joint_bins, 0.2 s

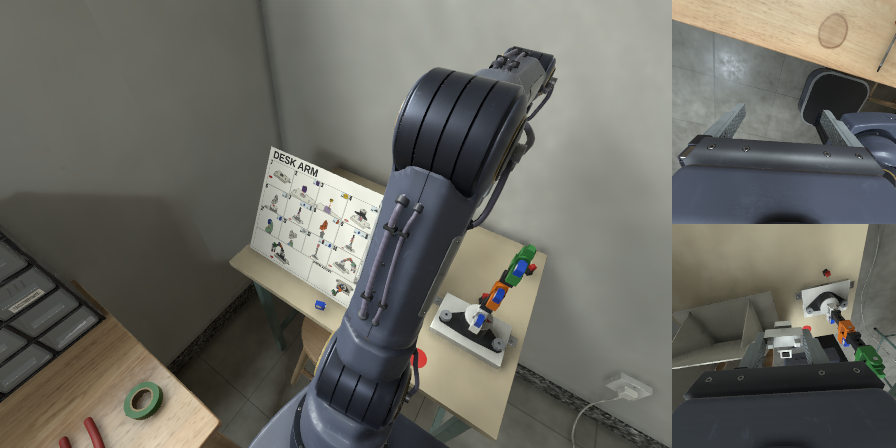R joints 82 2 -10 77 3 93 5, 58 -590 299, 4 20 -98, -99 14 -1, 51. L joints -28 -34 -50 112 -45 85 -7, 190 470 234, 0 0 -100, 17 -99 0, 110. Torso joints 422. Base. Camera 14 -66 714, 38 -56 -74, -83 -56 0

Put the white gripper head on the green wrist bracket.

135 115 118 124 127 145 106 96 128 128 128 128 128 128 128 255 128 128 128 128
